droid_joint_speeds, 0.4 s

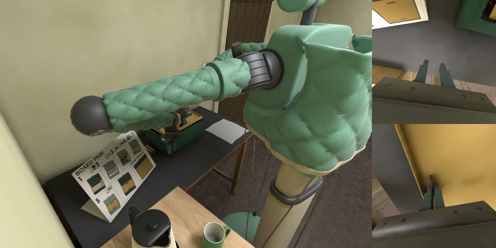R joints 85 3 -116 97 80 -65 -7, 589 224 982, 0 0 -100, 96 26 0, 4. L joints 54 84 -98 135 53 -64 76, 390 416 963, 0 0 -100, 26 -97 0, 28. Torso joints 929. Base. Camera -415 814 1707, 72 -44 -53, -51 -86 1

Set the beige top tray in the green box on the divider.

[-0.05, -0.01, -0.02, -0.07, -0.03, 0.02, -0.03, 1.00, 0.00, 0.00, 0.00, 0.00, 0.00, 0.00, 0.00, 0.74, 0.000, 0.000, 0.000, 0.002]
